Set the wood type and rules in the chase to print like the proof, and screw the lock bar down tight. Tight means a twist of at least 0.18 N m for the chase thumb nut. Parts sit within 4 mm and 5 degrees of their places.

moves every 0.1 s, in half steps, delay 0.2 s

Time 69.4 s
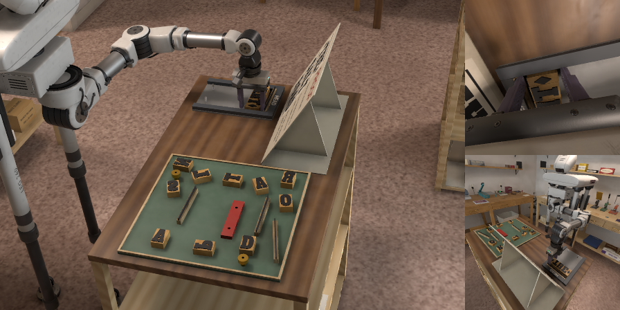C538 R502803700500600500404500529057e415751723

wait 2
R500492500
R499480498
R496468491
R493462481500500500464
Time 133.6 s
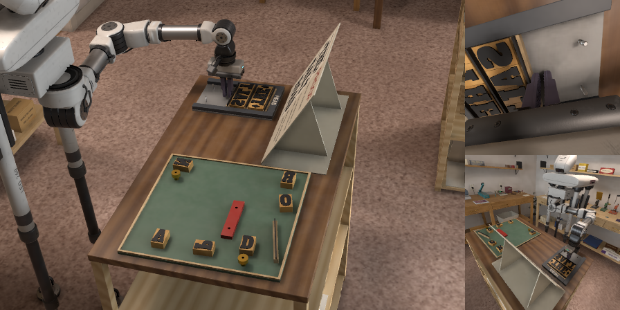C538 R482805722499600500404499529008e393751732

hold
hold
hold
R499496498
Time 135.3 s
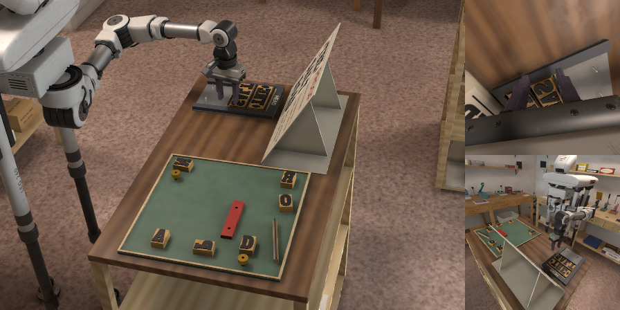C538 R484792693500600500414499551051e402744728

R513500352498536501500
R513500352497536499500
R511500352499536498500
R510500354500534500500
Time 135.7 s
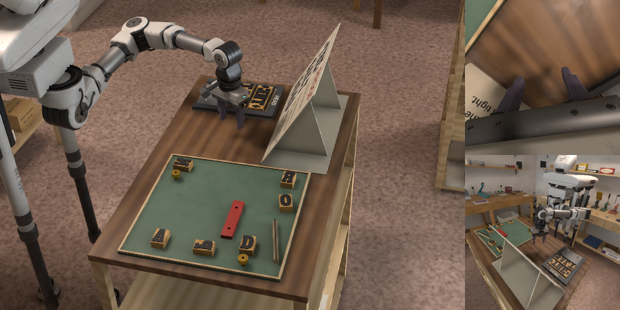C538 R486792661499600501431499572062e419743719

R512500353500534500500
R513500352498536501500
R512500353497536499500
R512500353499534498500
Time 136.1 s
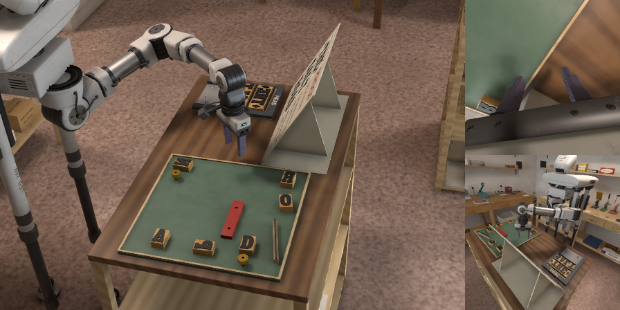C538 R489792630500600501452499588062e438741703

R512500353499534498500
R512500353499536498500
R512500353497536499500
R513502352497534499500
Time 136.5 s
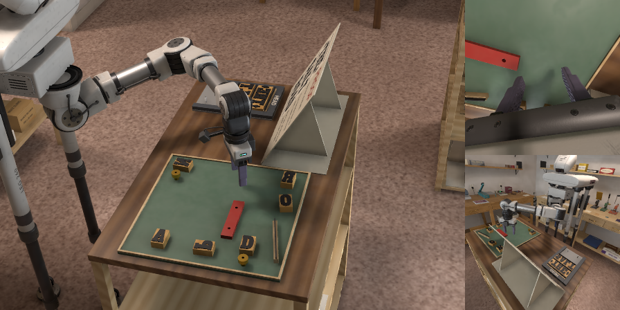C538 R492792598500600501476499597062e453741678

R512504360500532500500
R511502369499532498500
R510502394499526498500
R508502422499518498500
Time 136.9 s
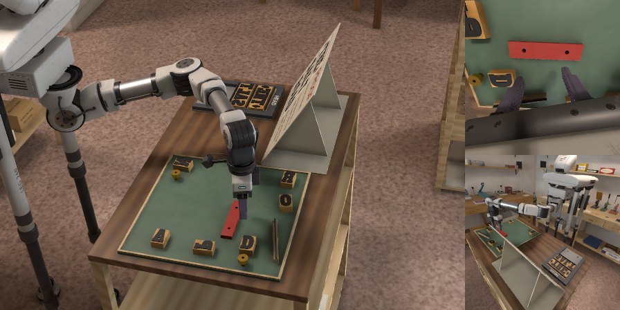C538 R494793567499600501502499600062e460742649

R506502454499512498500
R505502479
hold
R502500499
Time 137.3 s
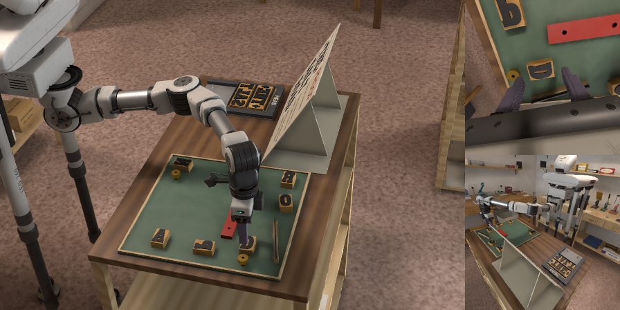C538 R496793549500600501517500599062e459743630

hold
hold
R501504502500502500494
R501510502
R501520502500502500500
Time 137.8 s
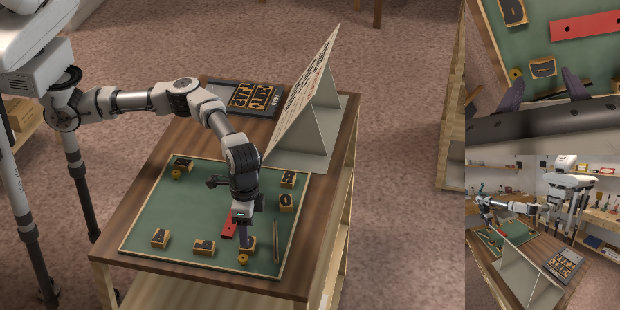C538 R496794548500600500518500598062e459743629

R503526501500504500500
R502528499
R502526499
R500520500
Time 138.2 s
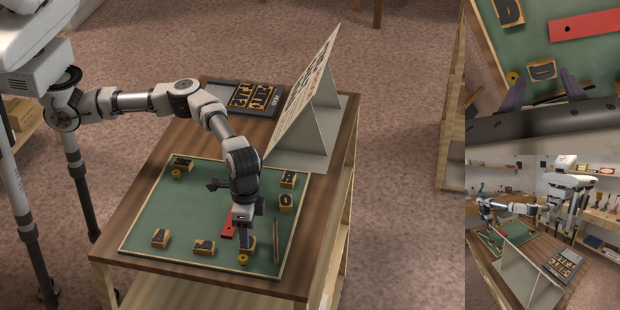C538 R496797548500600500520500598056e459745630

R501514502
hold
R500502500
R499500498498500501484
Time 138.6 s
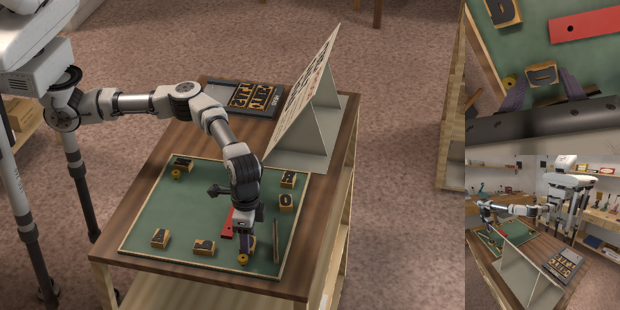C538 R496802548500600500520500598056e459747630

hold
R500500500
hold
hold
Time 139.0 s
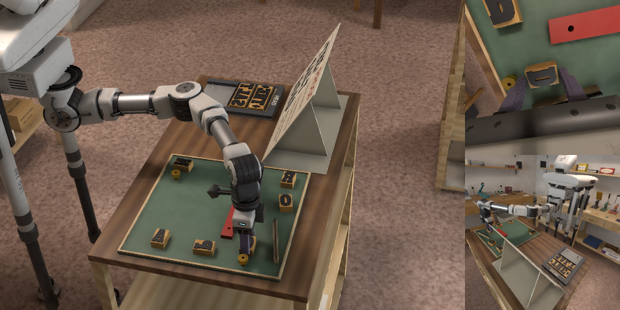C538 R496802548500600500520500598056e459748630

hold
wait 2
R500490500
R500478500
R499466503
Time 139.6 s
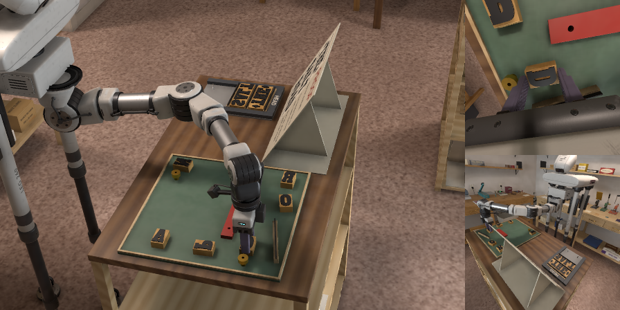C538 R496802548500600500520501598049e459748630

R499460507
R498458528502494499500
R496462549500488500500
R494474581500482500500
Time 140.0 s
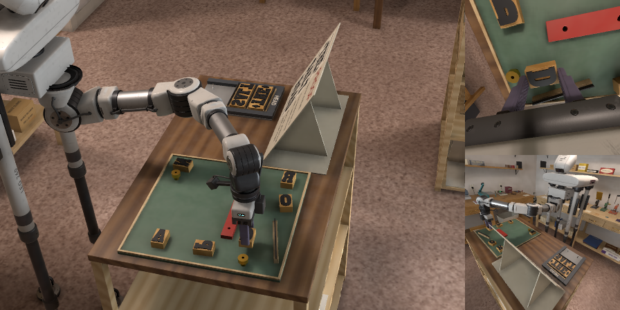C538 R496794549500600500520500598049e459745631

R493488611501476502500e502500611
R490498632501470502500e494504631
R489502644501466502500
R488500649501466502500
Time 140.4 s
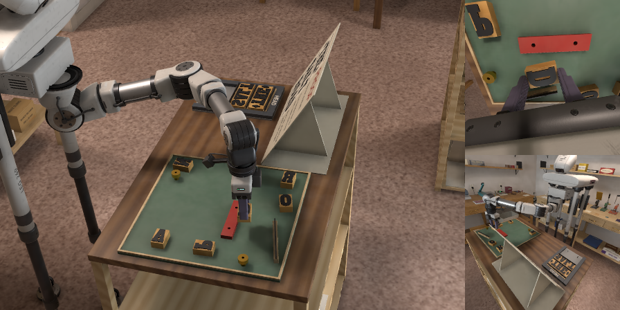C538 R495790569500600500505500600049e460742648

R488500651501466502500
R488502651501466502500
R488502651501466502500
R488502651501466502500
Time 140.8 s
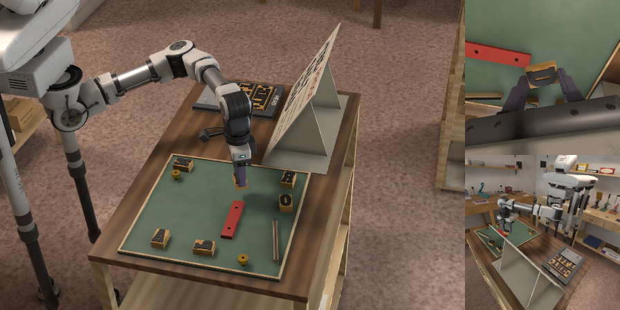C538 R492790600501600500480501598049e453741677

R488500651501466502500
R488500651501466502500
R490500650500466500500
R489500648500466500500
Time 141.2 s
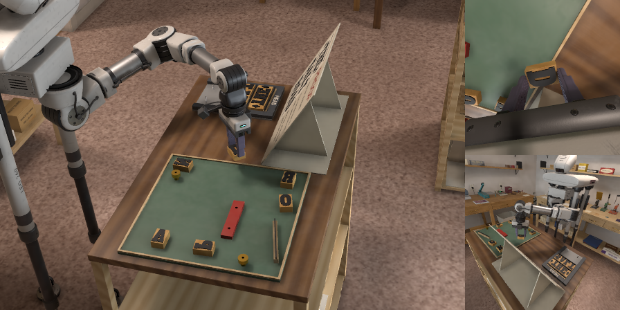C538 R489790633500600500456501590049e438742702

R488500649501466502500
R488500649503466501500
R489500648502466499500
R489500648500466500500
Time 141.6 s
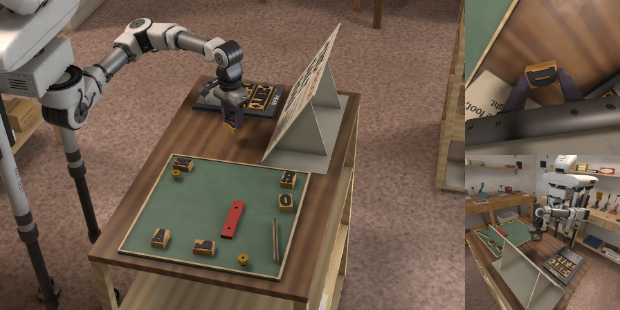C538 R487790665500600499434501576049e419743719

R488502649501466502500
R488506651503466501500
R489508648502466499500
R490510641500468500500
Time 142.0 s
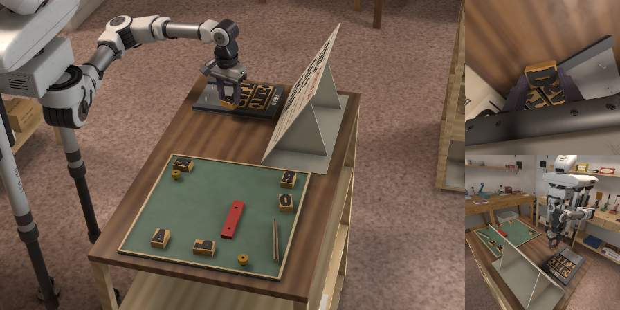C538 R484790697500600500417500556049e402745728

R490512632500470500500
R493514606502476499500
R495514579502482499500
R497510548502490499500
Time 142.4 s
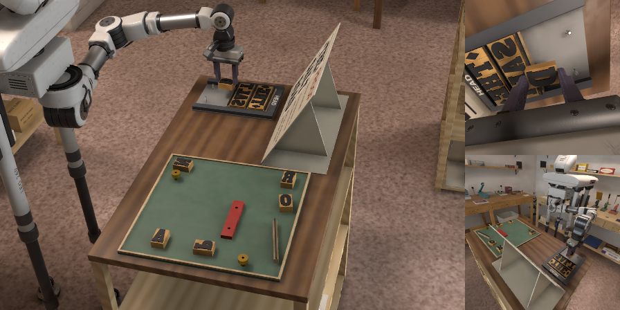C538 R481793726500600499407500536049e393746731

R498506523
R501502506500498500500
hold
hold
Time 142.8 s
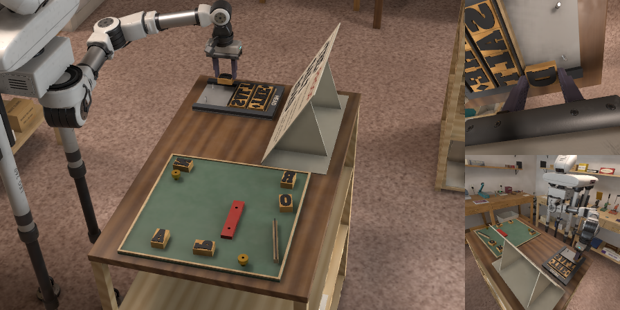C538 R481795735500600500404500530049e391747732

R500500500
R500502500
R499506498
R497510499
R498514501
